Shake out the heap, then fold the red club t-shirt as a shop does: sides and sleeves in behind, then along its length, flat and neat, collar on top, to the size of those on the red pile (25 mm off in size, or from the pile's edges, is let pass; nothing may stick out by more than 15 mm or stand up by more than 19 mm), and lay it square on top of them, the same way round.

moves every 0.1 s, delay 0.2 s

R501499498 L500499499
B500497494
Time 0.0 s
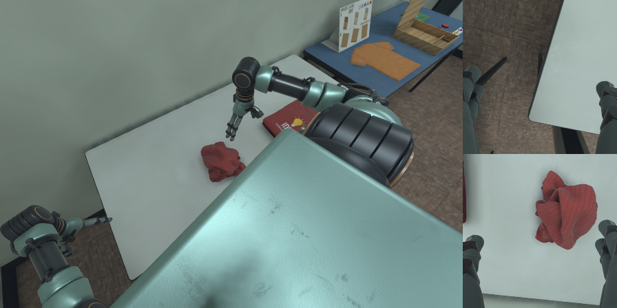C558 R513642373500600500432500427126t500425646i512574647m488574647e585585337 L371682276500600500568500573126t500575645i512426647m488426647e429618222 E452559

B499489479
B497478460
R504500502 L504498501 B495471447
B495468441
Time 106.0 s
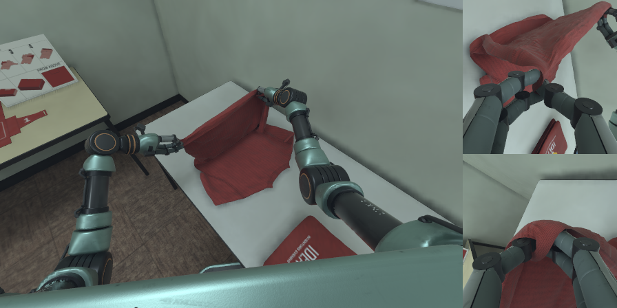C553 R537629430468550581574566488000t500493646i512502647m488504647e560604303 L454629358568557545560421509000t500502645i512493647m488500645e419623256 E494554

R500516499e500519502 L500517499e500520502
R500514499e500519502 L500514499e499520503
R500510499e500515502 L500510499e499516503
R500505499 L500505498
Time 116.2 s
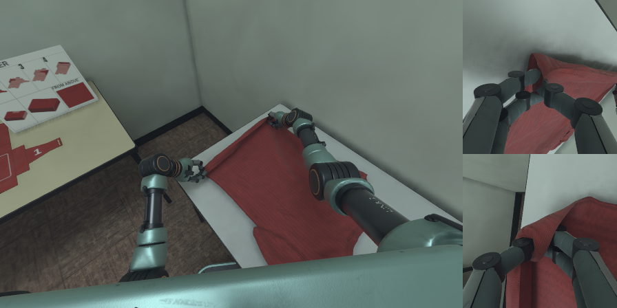C553 R554664423476569568562565456000t500493646i512502647m488504647e565600306 L472665349547580537531445578000t500502645i512493647m488501644e452627248 E494554

hold
hold
hold
hold
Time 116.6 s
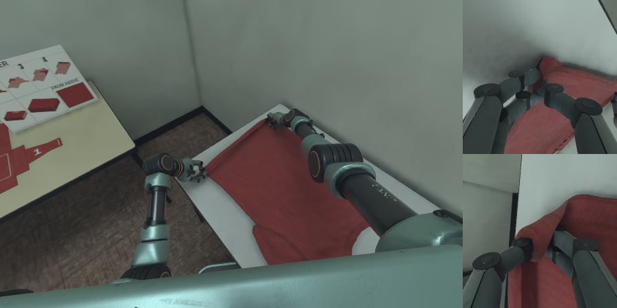C553 R554667424477570567561564453000t500493646i512502647m488504646e564592312 L471668350544582536527449582000t500502645i512493647m488501644e453627249 E494554

hold
R499494497500500500500 L501495499i500526486
R499490494t500525485i500480488m500481489 L502492500t500477485i500521489m500513492
R500492493t500506495i500499496m500498497 L502493500t500497495i500505496m500497499
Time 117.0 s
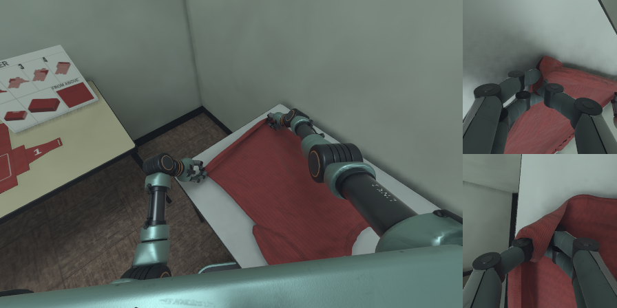C553 R554667424477571567561564453000t500493646i512502647m488504646e564592312 L471668350544582536527449582000t500502645i512493647m488501644e453627250 E494554

Rt500486500i500517499m500516500 Lt500518500i500487499m500480502
Rt500483500i500520499m500519500 L499498499t500521501i500484500m500477503
Rt500481501i500521500m500519500 Lt500523501i500483500m500474503
Rt500491500i500510500m500509500 Lt500511501i500491501m500488501
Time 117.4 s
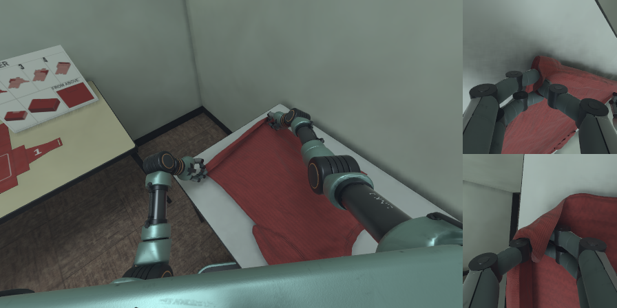C553 R553665423477571567561564453005t500488645i512509646m488510646e564599308 L472666351544582536527449582003t500510644i512489646m488492645e454627250 E494554

Rt500498500i500503500m500503500 L500499499t500502500i500498500m500497500
Rm500499500
Lm500502500
Rt500501500
Lt500499500
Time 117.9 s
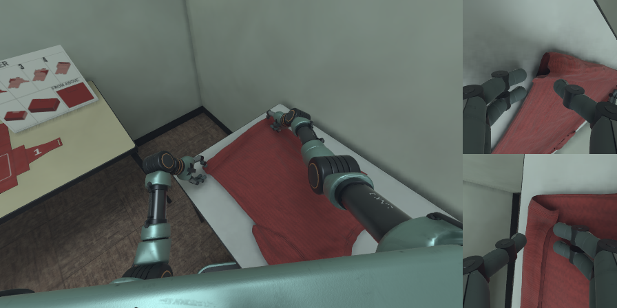C553 R554665423477571567561564453029t500476645i512523646m488522646e564599308 L472666351544582536527449582029t500524645i512477646m488478647e453627250 E494554

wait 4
L500499500
L500499501
hold
hold
hold
R499497498499501502500t500499500i500501500m500501500 L503497498503506499500t500502500i500499500m500499500
R498496497498502504500t500497500i500502500m500503500 L506496497506512498500t500503500i500498500m500497500
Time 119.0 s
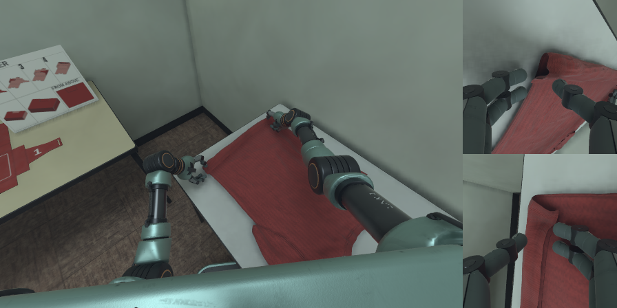C553 R554665423477571567561564453029t500477645i512523646m488522646e564599308 L472666351544582536527449582028t500523645i512477646m488478647e454627251 E494554

R497496497497502504500 L508496497507514497500
R497497497497502504500t500497500i500503500m500503500 L508496498508514497500t500503500i500497500m500497500
R497496498497502504500 L508495498508514498500
R497496497497503505500t500497500i500503500m500503500 L508495498508515498500t500503500i500497500m500497500
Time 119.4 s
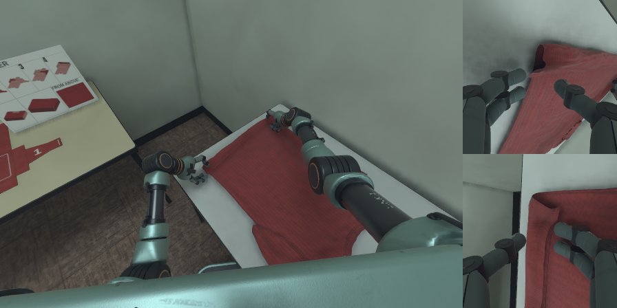C553 R553664423476571566557565451032t500475645i512524646m488524646e565598308 L474665350550579535535445576031t500525645i512476647m488476647e452627251 E494554

R497496497498503505500t500498500 L508495498508515498500t500502500m500498500
R497497496498502505500t500497500i500503500m500503500 L507496498508514498500t500503500i500497500m500497500
R497496497497502504500 L508496498507514497500
R497496497497502504500t500497500i500503500m500503500 L508496498507515497500t500503500i500497500m500497500
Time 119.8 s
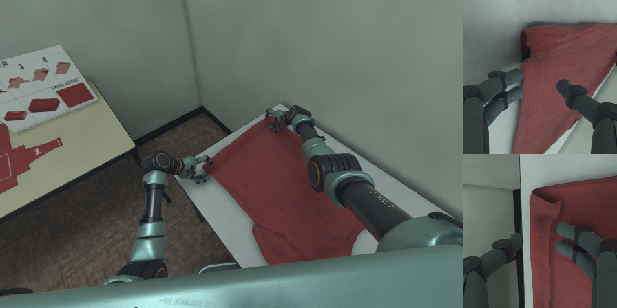C553 R552663422473572564551567446038t500472645i512527646m488527646e565598308 L478663350560573532548435558038t500528646i512473647m488473647e450627252 E494554

R497496497497502504500t500498500 L508495498508515498500
R498497497497503505500t500497500i500502500m500503500 L508495498508514498500t500502500i500497500m500497500
R498495497498503505500t500498500 L508495498508514498500m500498500
R497496496498502505500t500497500i500503500m500503500 L508496498507515498500t500503500i500497500m500497500
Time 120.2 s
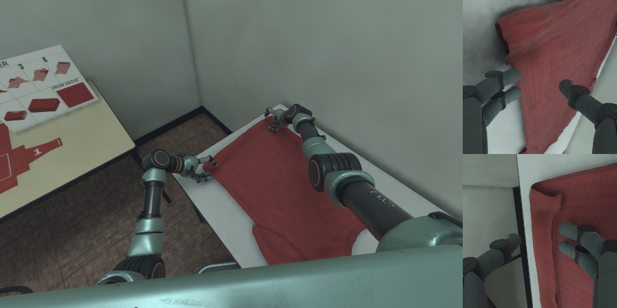C553 R550663422471573562545568441044t500469645i512530646m488530646e565597309 L482662349569568526556428540044t500531646i512470647m488470647e448626254 E494554

R497496497497502504500t500498500 L508496498507515498500t500502500m500498500
R497497497497502504500 L508496499507513498500
R497498497 L509498502505508498500
R497499496500501501500 L511502506
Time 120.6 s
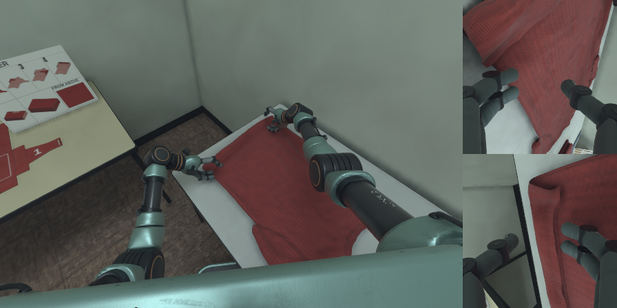C553 R549662421468573560538568437049t500466645i512532646m488533646e565597309 L485660349575563518560423520049t500533646i512468647m488468647e447625259 E494554

R498499496 L512504508
R498500496 L511503508
L507501504
R498499498 L502500501
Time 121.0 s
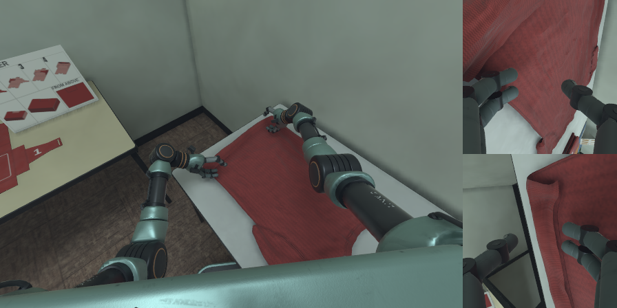C553 R548662420467573560535568436050t500466645i512533646m488533646e565598308 L490661351578561515560421512049t500534646i512467647m488467647e449624262 E494554

hold
R499498498 L499499499
hold
hold
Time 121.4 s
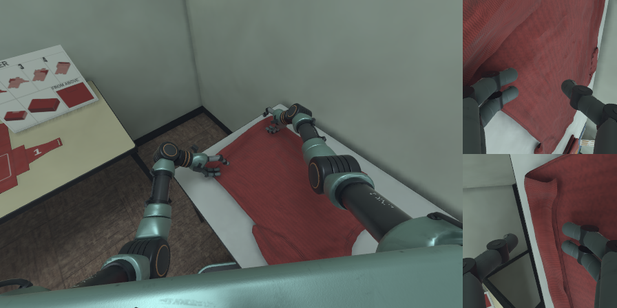C553 R548662420467573560535568436050t500466645i512533646m488533646e565598308 L492662352578561515560421512049t500534646i512467647m488467647e450623263 E494554

R500499498
R500500498
R500501498
R500501499
R500502498
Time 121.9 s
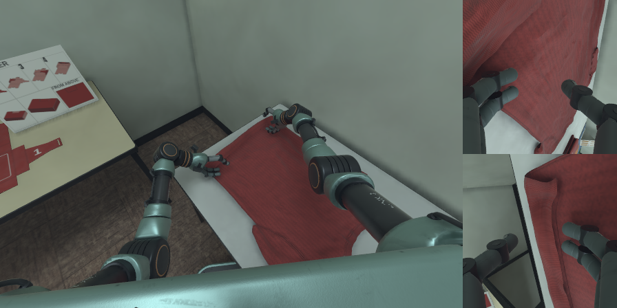C553 R548663420467573560535568436050t500466645i512533646m488533646e565598308 L492662352578561515560421512049t500534646i512467647m488467647e450623264 E494554

R500502498
R500503498
R499501498
R499501498
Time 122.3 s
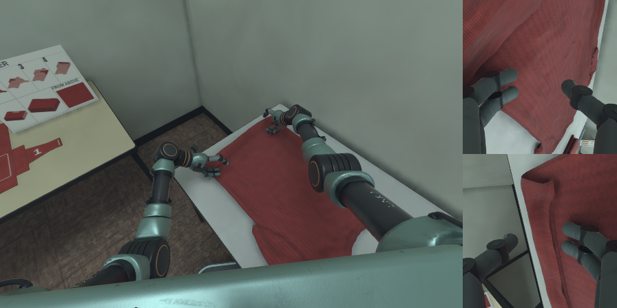C553 R548664420467573560535568436050t500466645i512533646m488533646e565597308 L492661352578561515560421512049t500534646i512467647m488467647e450623263 E494554

R499501498
R500501498
R500502498
R500502498
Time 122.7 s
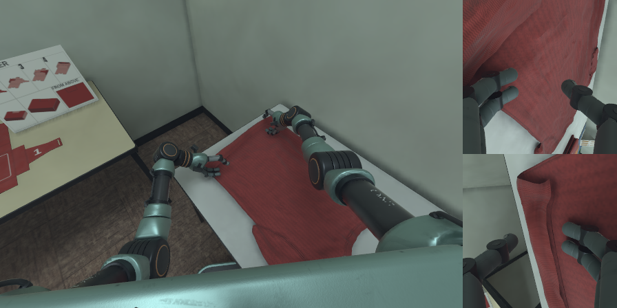C553 R548665420467573560535568436050t500466645i512533646m488533646e564596310 L492661352578561515560421512049t500534646i512467647m488467647e450623264 E494554

R500502498
hold
R499497498i500501501m500501501
hold
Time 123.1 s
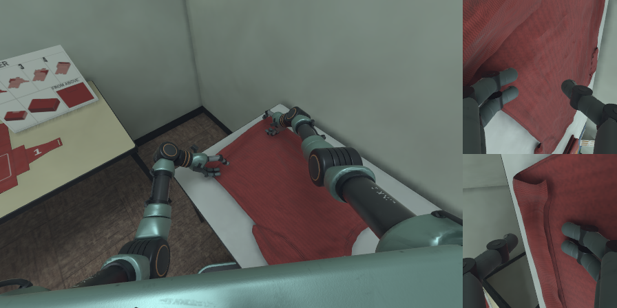C553 R548667420467573560535568436050t500466645i512532646m488532646e564594311 L492661352578561515560421512049t500534646i512467647m488467647e450623264 E494554

hold
hold
hold
hold
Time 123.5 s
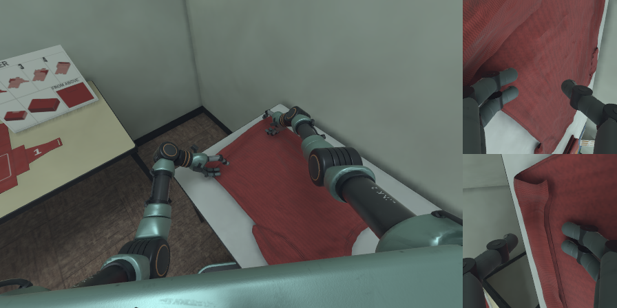C553 R548666420467573560535568436050t500466645i512533647m488533647e564594311 L492661352578561515560421512049t500534646i512467647m488467647e450623264 E494554

R500498497 L500502499
R500497497i500501500 L500504499
R500496498 L500505499
R500495498 L499505499
L499503499
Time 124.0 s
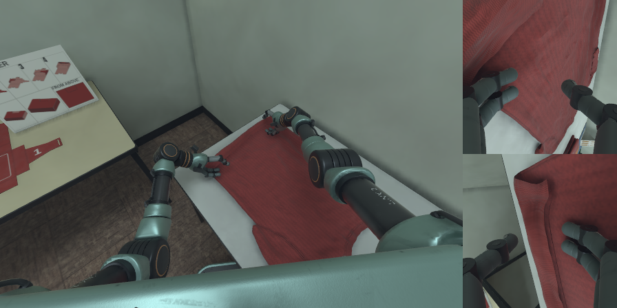C553 R548666420467573560535568436050t500466645i512533647m488533647e564595310 L492663352578561515560421512049t500534646i512467647m488467647e450623264 E494554

hold
hold
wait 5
B501501500
hold
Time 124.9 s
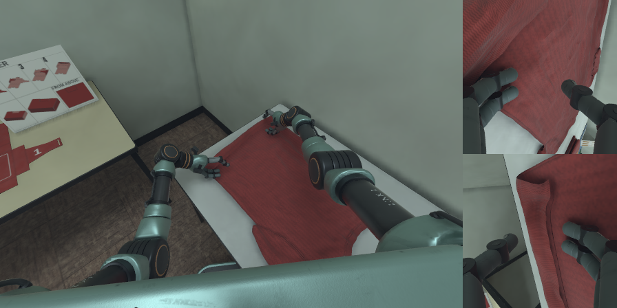C553 R548666420467573560535568436051t500466645i512533647m488533647e564596310 L492664352578561515560421512049t500534646i512467647m488467647e450623264 E494554

B502501500
B502501500
L500499499 B503502500
B503502500
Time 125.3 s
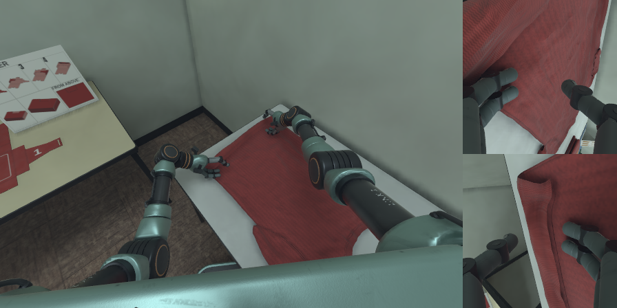C553 R548666420467573560535568436051t500466645i512533647m488533647e565596310 L492664352578561515560421512049t500534646i512467647m488467647e450623264 E494554

R499498498 B503502500
B503502500
B503502500
B503502500
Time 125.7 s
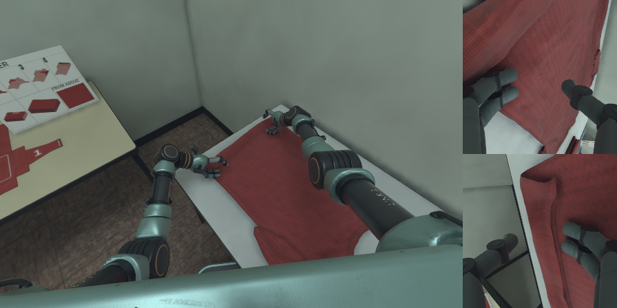C553 R548666420467573560535568436051t500466645i512533647m488533647e565596310 L492664352578561515560421512049t500534646i512467647m488467647e450623264 E494554

B504502500
B504503500
B504503500
B504503500
